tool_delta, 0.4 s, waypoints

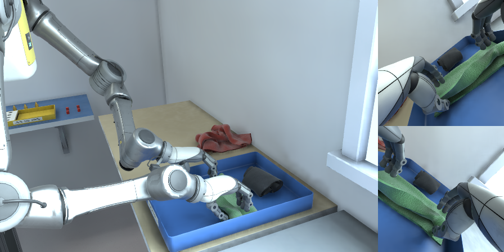R 82 535 734, 34 93 17, 83 -38 42, 40, tips 14 22 134, 25 79 135, 6 79 135, -11 79 132. L 14 536 888, 36 93 9, -90 37 -24, 40, tips 14 -23 134, 24 -79 135, 7 -79 135, -11 -79 131. Base. Camera 571, -2 37 93, 100 6 0

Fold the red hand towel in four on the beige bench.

R501490485501501499501t500500500i500500500m500500500r500500500 L501507486t500500500i500500500m500501500r500500500
